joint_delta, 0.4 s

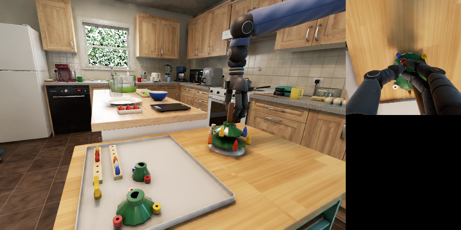R joints 123 54 -130 111 -74 16 -14, 680 -416 135, -7 1 -100, -91 41 7, 0, tips 0 -9 177, 15 15 178, -15 5 176. Torso joints 663. Base. Camera 370 261 318, 69 -67 -26, -69 -72 3

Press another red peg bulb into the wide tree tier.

R495501501497504501498500t500507497i500489496m500498499 B500500500
